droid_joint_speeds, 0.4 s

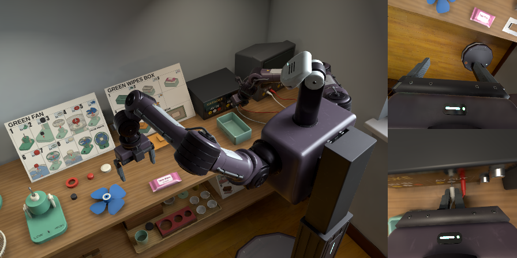R joints 78 47 -93 79 -51 -24 124, 662 -286 50, 50 -7 -86, -15 -99 -1, 11. L joints 8 138 -6 104 -79 47 103, 362 469 353, 0 0 -100, 0 -100 0, 110. Torso joints 694. Base. Camera -415 776 1254, 60 -43 -67, -62 -78 -5

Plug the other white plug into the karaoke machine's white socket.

[0.00, -0.10, 0.01, -0.21, 0.06, 0.05, -0.10, 1.00, -0.02, 0.00, 0.01, -0.01, 0.01, 0.00, 0.00, 0.00, 0.000, -0.001, 0.000, -0.002]
